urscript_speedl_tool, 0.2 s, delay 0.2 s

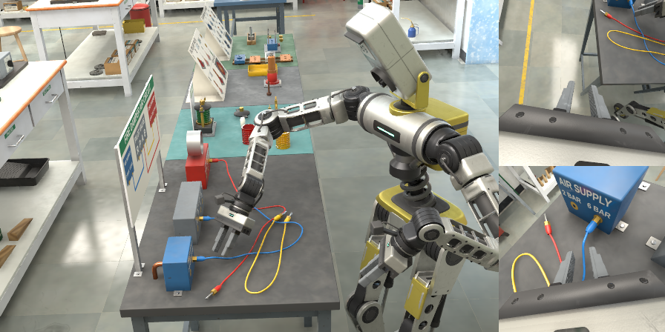R -146 1038 1486, -46 74 -49, -73 0 68, 28. L 224 923 1182, -62 77 15, 23 1 97, 28. Base. Camera 1088, -3 46 89, 100 6 0

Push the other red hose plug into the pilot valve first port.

speedl(in_tool([0.091, -0.114, 0.093, 0.17, 0.03, -0.16]), a=5) # right
rq_move(189) # right
speedl(in_tool([0.000, 0.000, 0.000, 0.00, 0.00, 0.00]), a=5) # left
rq_move(190) # left
set_base([0.000, 0.000, 0.00])
